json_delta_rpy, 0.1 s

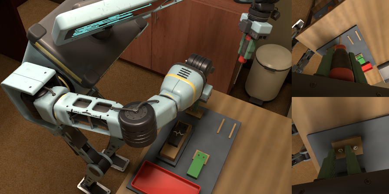R 454 80 896, 0 1 -100, 100 -1 0, 20. L 563 229 1088, 0 -34 -94, 69 -68 25, 29. Base. Camera 652 -632 1821, -31 56 -77, 88 48 0

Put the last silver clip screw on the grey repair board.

{"right": {"position": {"x": -0.1, "y": 0.2, "z": 0.4}}, "left": {"grip": 0.00}}
